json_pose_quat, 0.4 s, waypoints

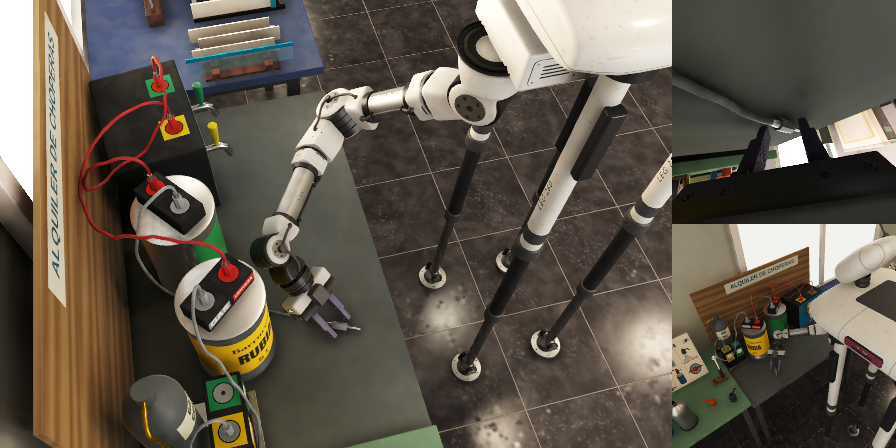R 569 216 19, -49 54 -68, -75 -66 1, 40. Base. Camera 708 740 1305, -13 -51 -85, -97 24 0
{"arm": {"position": [0.569, 0.216, 0.019], "rotation": [0.161, -0.836, 0.378, 0.365], "gripper": 0.040}, "base": [0.000, 0.000, 0.000]}

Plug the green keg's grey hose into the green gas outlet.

{"arm": {"position": [0.568, 0.217, 0.012], "rotation": [0.160, -0.836, 0.379, 0.364], "gripper": 0.000}}
